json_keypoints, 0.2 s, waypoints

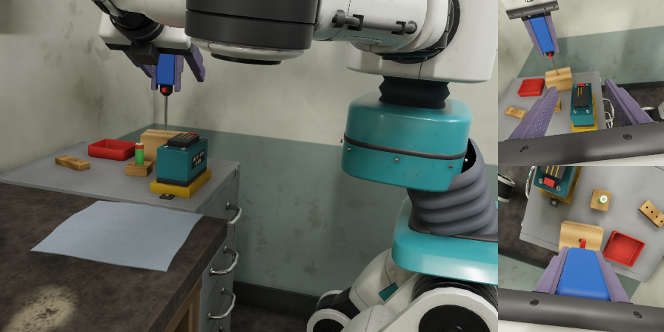R 589 -64 187, 0 0 -100, 93 38 0, 42. L 429 153 248, 22 -86 -47, -97 -25 0, 80. Base. Camera -1 836 329, 36 -89 -29, -92 -40 7
{"right": {"points": [588.6, -64.3, 307.1, 560.3, -76.0, 187.0, 617.7, -52.4, 187.2]}, "left": {"points": [402.7, 255.7, 304.4, 380.7, 140.5, 248.2, 477.5, 165.5, 248.0]}, "base": [0.0, 0.0, 0.000]}

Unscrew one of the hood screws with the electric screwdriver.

{"right": {"points": [588.0, -63.9, 309.5, 564.2, -73.7, 189.5, 612.4, -54.0, 189.6]}, "left": {"points": [402.7, 255.3, 304.4, 380.8, 140.2, 248.1, 477.5, 165.2, 248.0]}}
